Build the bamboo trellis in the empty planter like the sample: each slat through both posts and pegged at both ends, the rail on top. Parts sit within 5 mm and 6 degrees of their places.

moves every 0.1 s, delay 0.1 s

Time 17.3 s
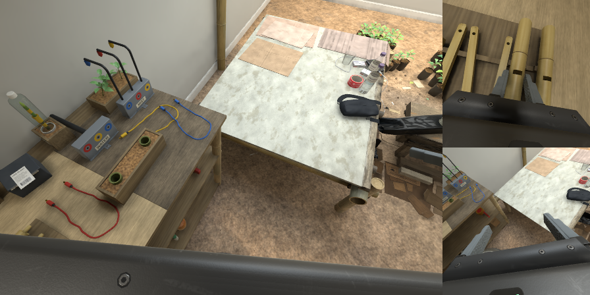C558 R619602318468561572591500541110e657549208 L327691234472577442410500543032e347577263 E505557

hold
L500499500
L500493500
L500484500
L500475500
L500469500
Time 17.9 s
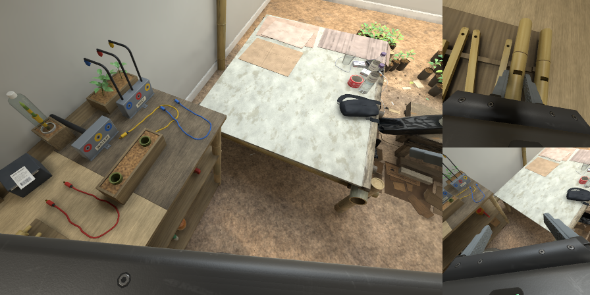C558 R619602318468561572591500541110e658549208 L327686234472577442410500543031e347574262 E505557

L501468500
L500469500
L500476500
L500484500
L500491500
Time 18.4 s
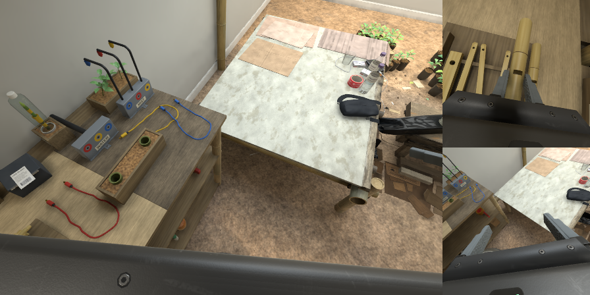C558 R619602318468561572591500541110e657549208 L327672235472577442410500543031e343562255 E505557

hold
hold
hold
L505498507503500499500
L512496517506500498500
L520492529509501497500
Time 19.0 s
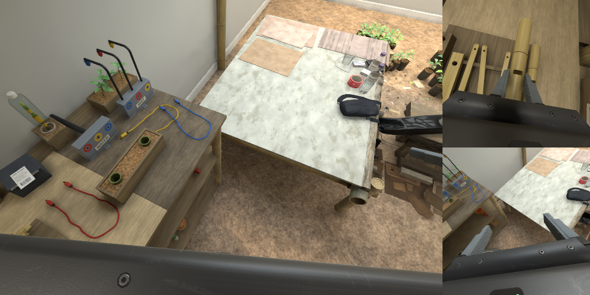C558 R619602318468561572591500541110e658549208 L327670236473578443410500543031e342560254 E505557

L527490538512502496500
L532488545514502496500
L533488548515502495500
L533488548515502495500
L534487549516502494500
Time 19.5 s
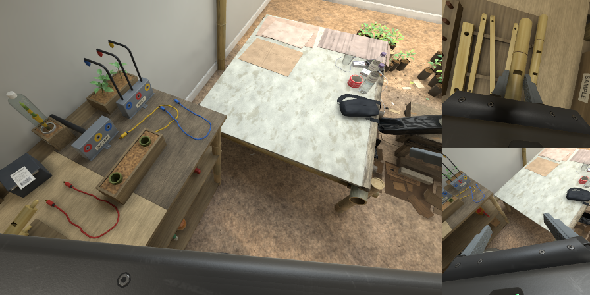C558 R619602318468561572591500541110e657549208 L341665255476589462411496545031e341554251 E505557

L534487549516501494500
L534487549516501494500
L535486550515501494500
L535486549515501494500
L534486549515500494500
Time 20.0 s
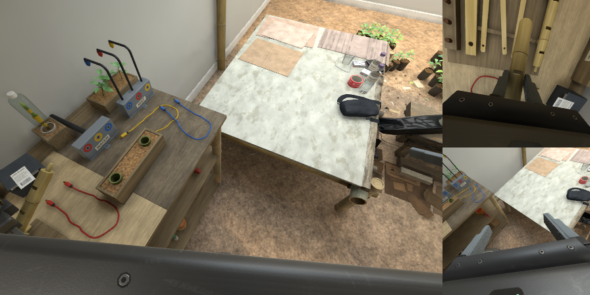C558 R619602318468561572591500541110e657549208 L358659281485598489412492546031e341552251 E505557

L534486549515500493500
L534486548515501493500
L535485548515501493500
L535484548515500493500
L535484548515500492500
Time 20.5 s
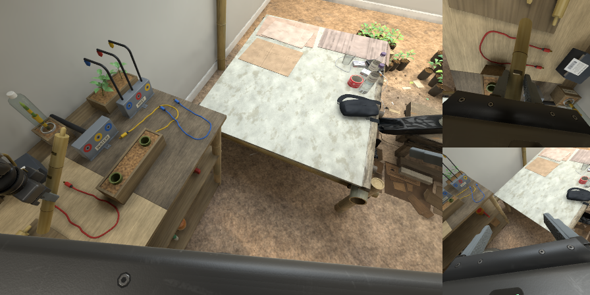C558 R619602318468561572591500541110e657549208 L376651306496599515411490544031e342554256 E505557

L535484549515500492500
L535484549515500492500e504506519
L535484549514500491500e505505520
L534483549514500491500e507505521
L535484547514500491500
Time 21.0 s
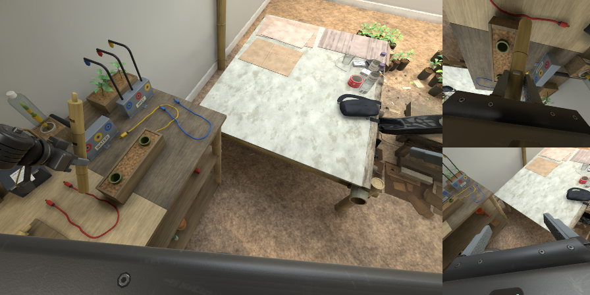C558 R619602318468561572591500541110e657549208 L394643332510591540410491542031e344557265 E505557

L535483548514500491500
L535483547514500491500
L535482547513501491500
L534483546513501491500
L532486544512500491500
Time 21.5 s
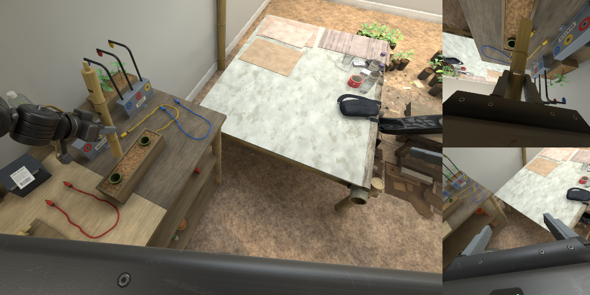C558 R619602318468561572591500541110e657549208 L412634356523577560409496541031e348562276 E505557

L523501532509500493500
L514516520506500495500
L506522508
L501519502
L499511499501500500500
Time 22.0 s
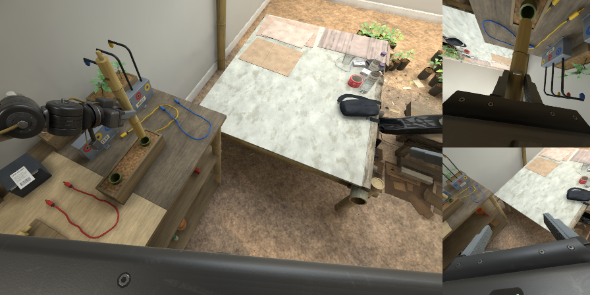C558 R619602318468561572591500541110e657549208 L423636371531565570409500540031e354571284 E505557

hold
hold
hold
hold
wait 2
L500505500
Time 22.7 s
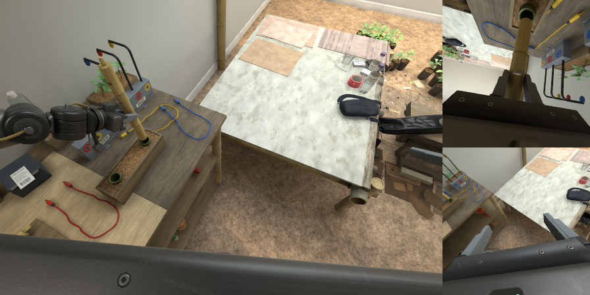C558 R619602318468561572591500541110e657549208 L422639371531564570409500541031e354572284 E505557

L500511500
L500513500
L500512500
L501512500e503503504
L501514499
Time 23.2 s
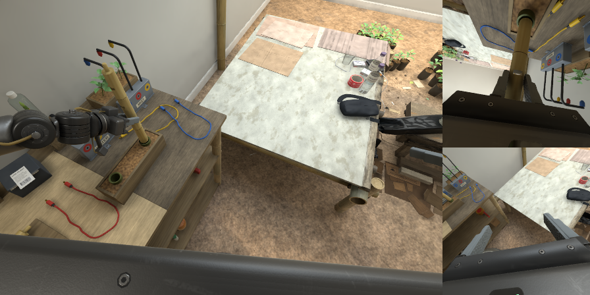C558 R619602318468561572591500541110e657549208 L422644371531564570409500541031e355575284 E505557

L500518500
L500524499
L499526500
L500526499
L500522500
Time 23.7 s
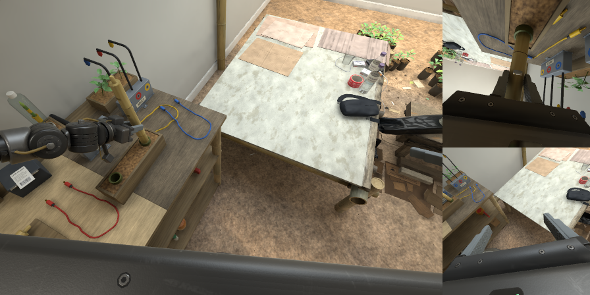C558 R619602318468561572591500541110e657549208 L422655371531564570409500541031e357580286 E505557

L500517500
L500508500
L500502499
hold
hold
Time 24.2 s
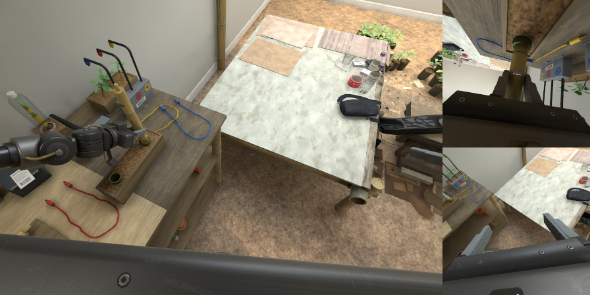C558 R619602318468561572591500541110e657549208 L422661372531564571409500540031e359584287 E505557

L500501500499500500517
hold
hold
hold
L499499499
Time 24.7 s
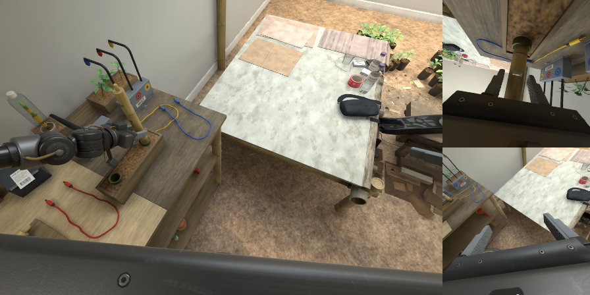C558 R619602318468561572591500541110e657549208 L423661371531564570409500540048e359584286 E505557

L497494494
L494488487
L491481479
L488477473500500500497
L483479469498501502500
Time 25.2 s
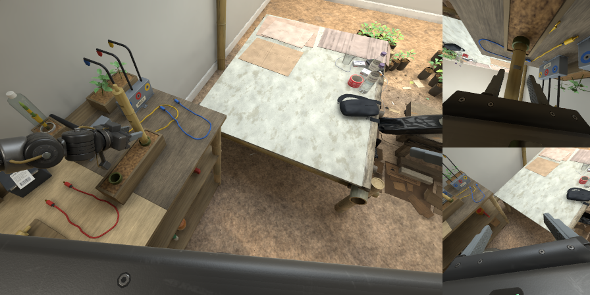C558 R619602318468561572591500541110e657549208 L420656365531564570408500540048e356580282 E505557

L478485466495501504497
L470496464491502508500
L463507460488503511500
L459512458486503513500
L458512457485503513500
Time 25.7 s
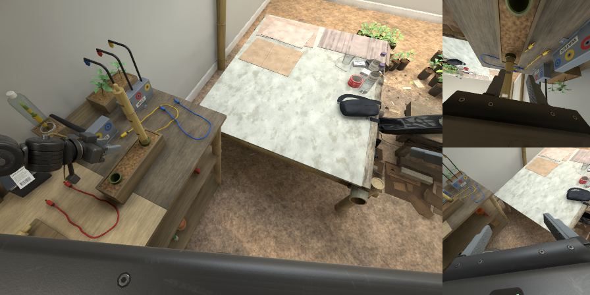C558 R619602318468561572591500541110e657549208 L405652346524577560410494543045e347568270 E505557

L458511457485502512500
L457512456484502512500
L458512456484502511500
L457511456483501511500
L457511457483500511500
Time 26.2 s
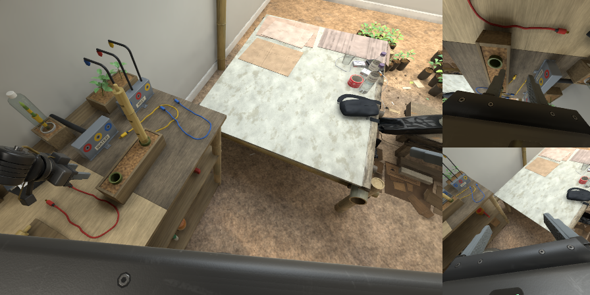C558 R619602318468561572591500541110e657549208 L384658324508593536414489549045e343559260 E505557

L457510457483500511500
L457510456482500510500
L458510455482499509500
L458510455482499509500
L457509455482498509500
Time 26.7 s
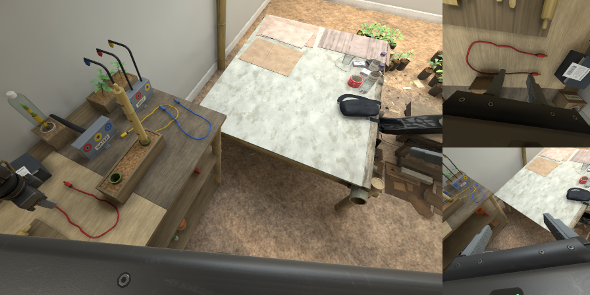C558 R619602318468561572591500541110e657549208 L362663301492599507416489553045e342556256 E505557

L458508456482498509500
L458508455481497508500
L459508456482496508500
L460507456482496507500
L460507456482496507500
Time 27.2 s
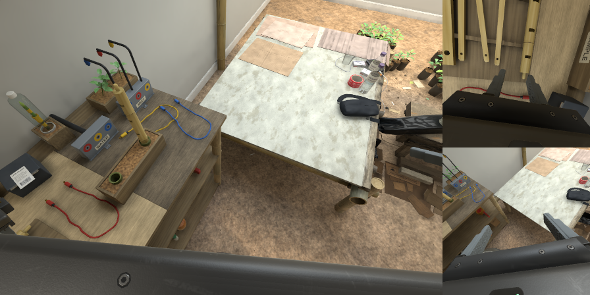C558 R619602318468561572591500541110e657549208 L341667278478594475414494551045e342557256 E505557

L460507456482495507500
L460506457482494507500e505516515
L463508459483495506500e506517516
L472515470488497504500
L483523480494498503500
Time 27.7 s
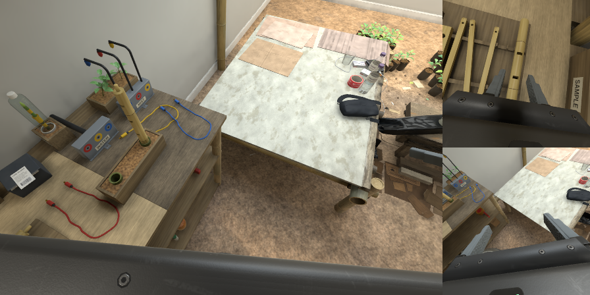C558 R619602318468561572591500541110e657549208 L321671255473579445410500544045e344564262 E505557

L492523488
L497517494499500501500
L499510498
hold
L500500500
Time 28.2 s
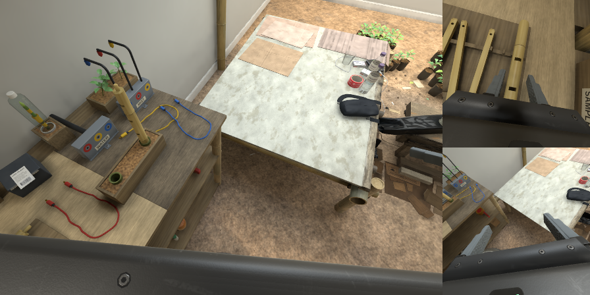C558 R619602318468561572591500541110e657549208 L318680251472576442410500543045e347573266 E505557

hold
hold
hold
hold
L497507495
L495514489
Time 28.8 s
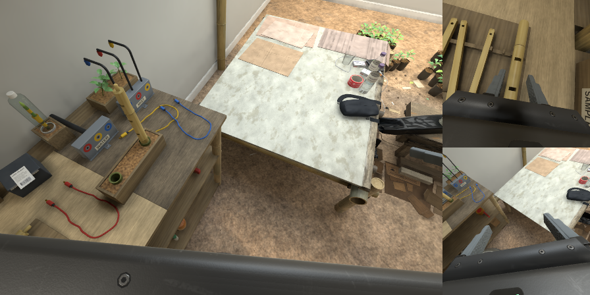C558 R619602318468561572591500541110e657549208 L318680251472576442410500543045e347573266 E505557

L493518486
L493519485
L493518486
L494516487
L496514490
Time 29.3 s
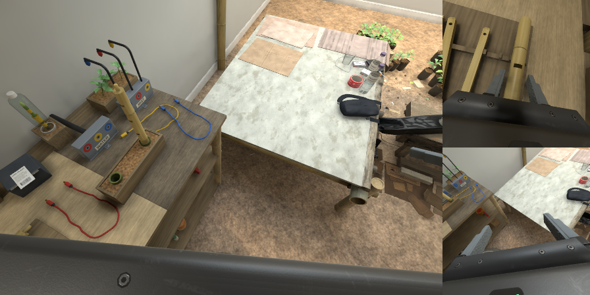C558 R619602318468561572591500541110e658549208 L314689244472576442410500543045e349579266 E505557

L496511491
L498507495
hold
hold
L500499500500500500460
L500499500500500500460
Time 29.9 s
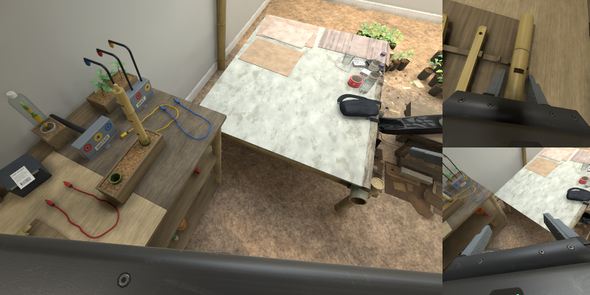C558 R619602318468561572591500541110e657549208 L313693241472576442410500543045e350583266 E505557

L500500500500500500460
L500500500500500500461
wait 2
L500499500
L500493500
L499484500
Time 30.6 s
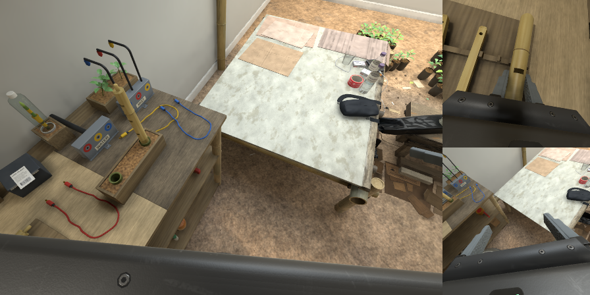C558 R619602318468561572591500541110e657549208 L313693241472576442410500543031e350583266 E505557

L500475500
L501470500
L501468499
L500469500
L500475500
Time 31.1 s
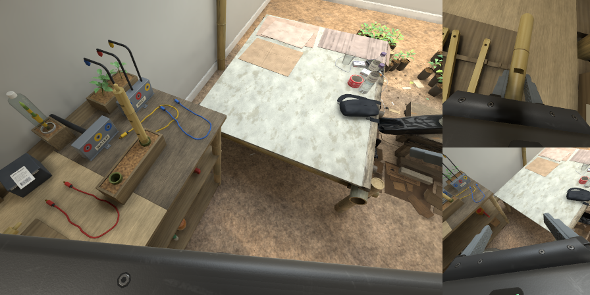C558 R619602318468561572591500541110e657549208 L313681241472576442410500543031e346572261 E505557

L500483500
L500491500
hold
hold
hold
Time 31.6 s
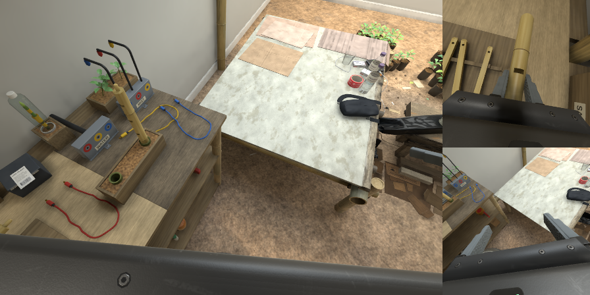C558 R619602318468561572591500541110e657549208 L313673241472576442410500543031e344565258 E505557

L507497507503500498500
L516493515507500497500
L526488525512500495500
L534486533516500493500
L540484539518499491500
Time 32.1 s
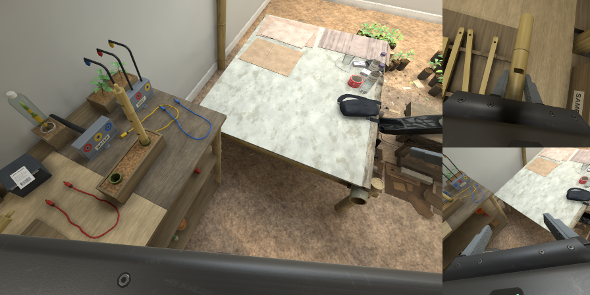C558 R619602318468561572591500541110e658549208 L321670248476584452410499543031e342560255 E505557

L542482540518499491500
L543482542519499491500
L543482542519500490500e499482480
L543481543519500490500e500486481
L544480543519500490500e500489481
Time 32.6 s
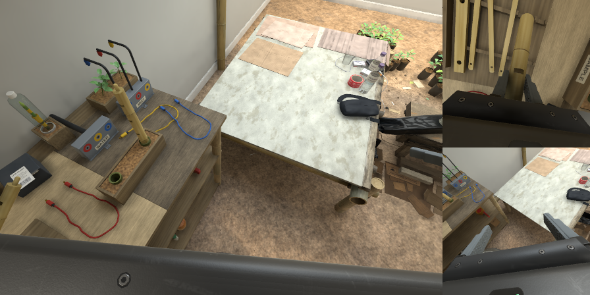C558 R619601318468561572591500541110e657549208 L342661269490598481409499542031e341547245 E505557

L544480542519500491500
L543481542519499491500
L543481543519499491500
L543479544519500490500
L542479542519500490500
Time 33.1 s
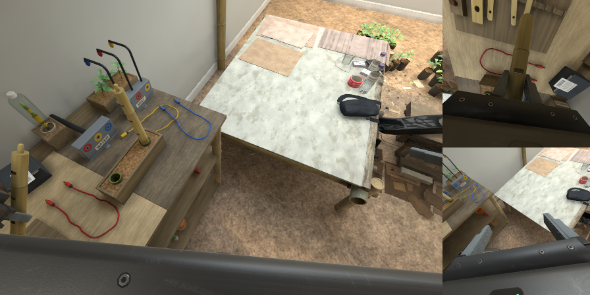C558 R619602318468561572591500541110e657549208 L364651291505599514409499541031e341543238 E505557

L543478543519500491500
L543477543520500491500
L543477543520500491500
L543477542519500490500
L542477541519500491500
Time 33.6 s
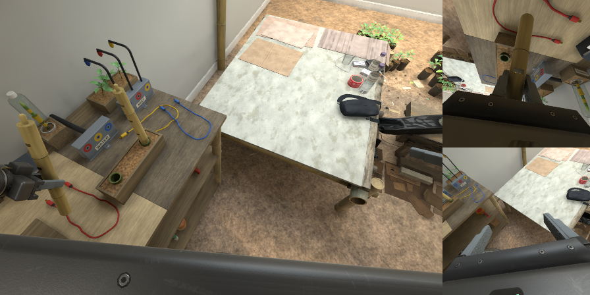C558 R619602318468561572591500541110e657549208 L385640313520587546409499541031e341544238 E505557

L542477541519500491500
L540480539518500491500
L531495530514499493500
L519512519509499496500
L509520509505500498500
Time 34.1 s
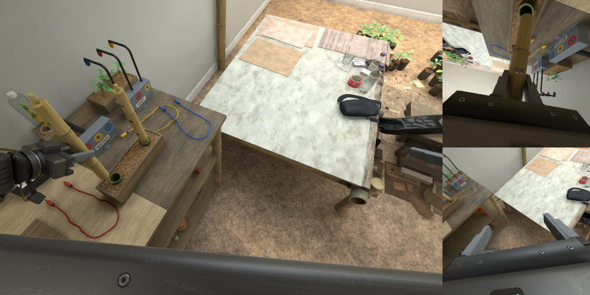C558 R619602318468561572591500541110e657549208 L404633331530567568408500540031e341551248 E505557

L503518503
L500511500
hold
hold
hold
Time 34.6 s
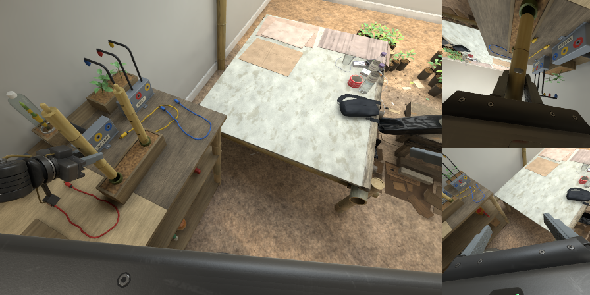C558 R619602318468561572591500541110e658549208 L405639332531564570409500540031e342556254 E505557

hold
hold
hold
L500505500
L500511501
L500513501
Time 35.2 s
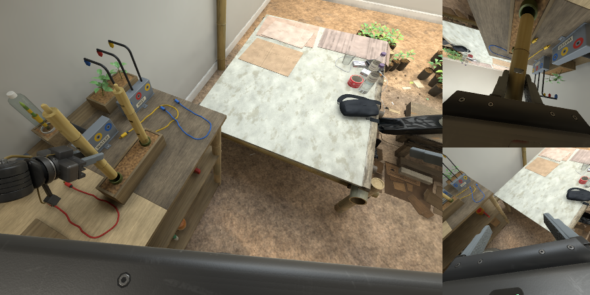C558 R619602318468561572591500541110e657549208 L405640333531565570409500540031e342556254 E505557

L500512500
L500512500
L500514499
L500519499
L500523500
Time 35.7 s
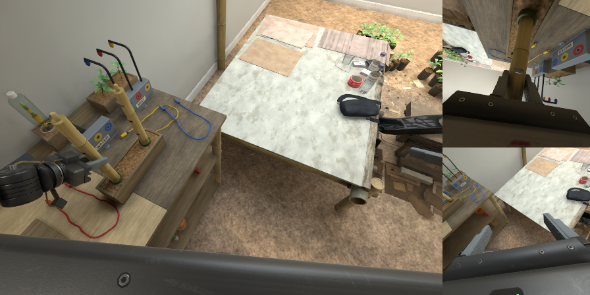C558 R619602318468561572591500541110e657549208 L405647333531565570409500540031e343560258 E505557

L500526500
L500526500e506515515
L500522500
L500516500
L500509499
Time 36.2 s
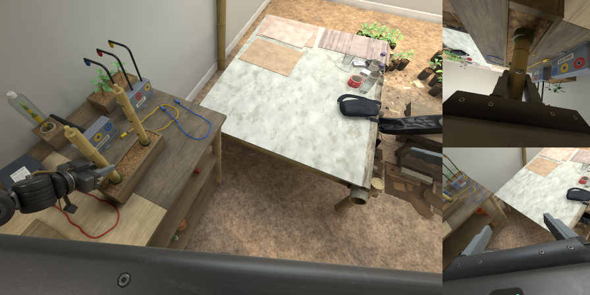C558 R619602318468561572591500541110e657549208 L405660333531564570409500541031e345568264 E505557

hold
hold
L500501500499500500517
hold
hold
hold
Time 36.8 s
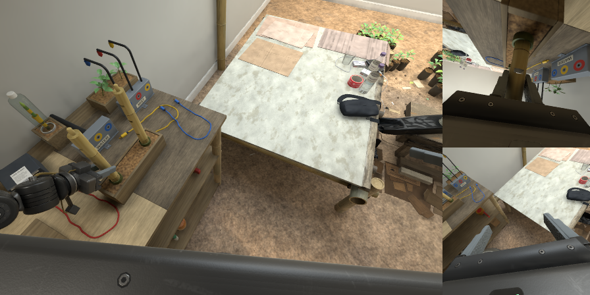C558 R619602318468561572591500541110e657549208 L405661333531565570409500540035e346569265 E505557

hold
hold
L499499499
L497494493
L494487486
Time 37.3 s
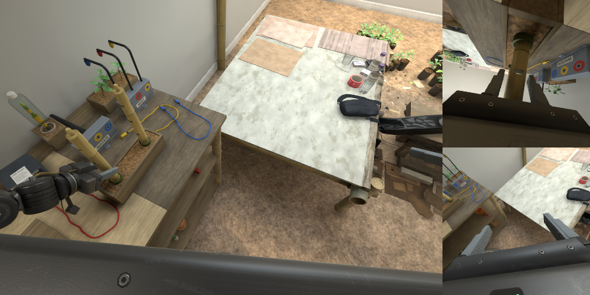C558 R619602318468561572591500541110e657549208 L405661333531565570409500540048e346569265 E505557

L490479478
L487475473501501500481
L488479476502504503500
L489485483503508506500
L491493493505512509500
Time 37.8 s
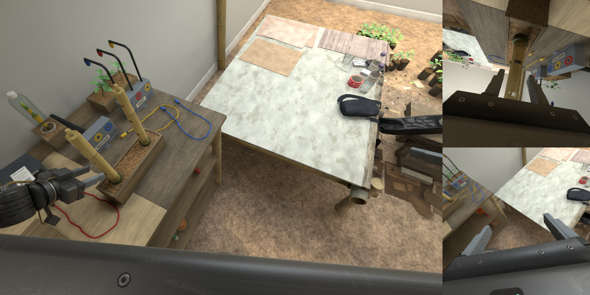C558 R619602318468561572591500541110e657549208 L400652322531565570409498542047e342559254 E505557

L492500500506514510500
L494504503506515511500
L493505503506515512500
L494504502506516512500
L494504502506516512500
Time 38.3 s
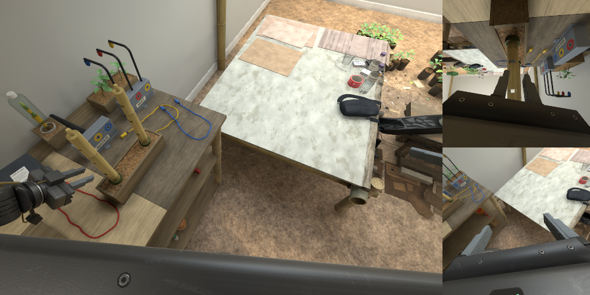C558 R619602318468561572591500541110e657549208 L396651321536564568424478561029e342556251 E505557

L494503503506515512500
L493504503506515511500
L493504502506515511500
L493504502506515511500
L493504502507515512500
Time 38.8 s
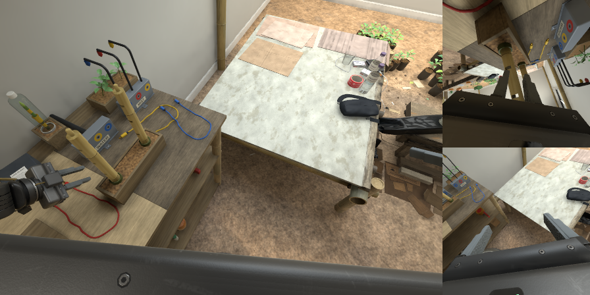C558 R619602318468561572591500541110e657549208 L393653322541565564451457576029e341556251 E505557

L494504503507516511500
L494504503506516511500
L494504503506515511500
L493505502507515511500
L493504502507516510500
